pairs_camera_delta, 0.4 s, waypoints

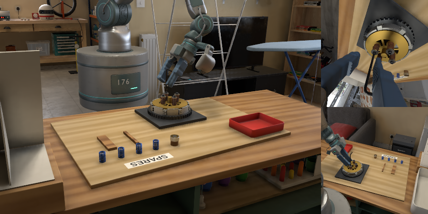R 32 -90 1197, -49 87 -6, 66 33 -68, 36. Base. Camera 431, 1 -95 -32

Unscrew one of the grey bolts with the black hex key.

position x=+3 y=-13 z=+5 rotation rx=+13.6 ry=-24.5 rz=-15.1 | base forward=+0 left=+0 turn_left=+0.0
